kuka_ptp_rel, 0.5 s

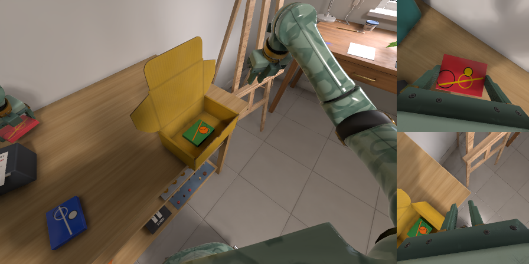R joints 63 39 -29 95 97 -133 76, 603 -326 147, 34 -1 -94, -2 -100 1, 26. L joints 88 45 -86 49 83 -80 90, 665 531 47, 26 39 -88, 83 -56 0, 99. Torso joints 257. Base. Head -13 53. Camera 173 -17 484, 59 -14 -80, -23 -97 0

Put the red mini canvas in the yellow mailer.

R: PTP_REL {A1 -0.10, A2 -0.05, A3 0.02, A4 -0.04, A5 -0.14, A6 0.08, A7 -0.09}
L: PTP_REL {A1 7.11, A2 5.02, A3 0.28, A4 21.54, A5 6.19, A6 -17.64, A7 15.86}
L: GRIP(89.2)
